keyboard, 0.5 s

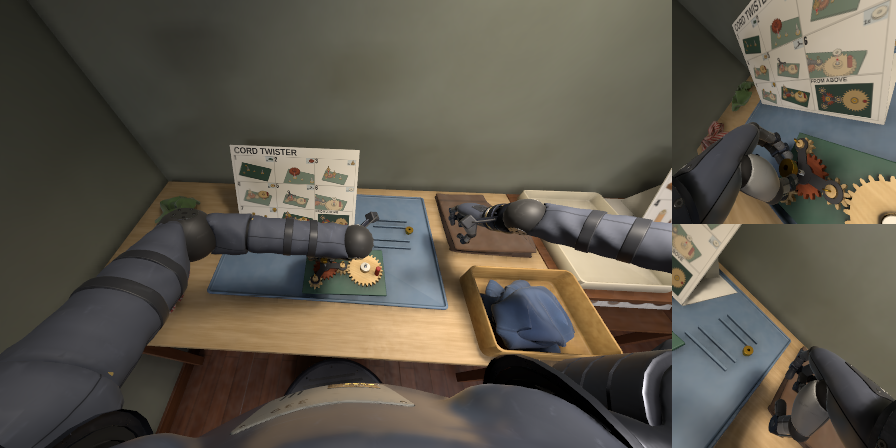R 357 547 390, 0 100 0, -11 0 99, 18, tips 17 24 106, 17 70 108, 6 43 74, -10 40 66, -21 39 60. L -35 588 327, -2 100 -1, 79 1 -62, 20, tips 17 -29 124, 24 -63 125, 7 -64 125, -10 -43 56, -22 -42 51. Camera 691, 0 79 61, 100 0 0

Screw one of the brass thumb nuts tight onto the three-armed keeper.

L> f17 w1 j1 x15
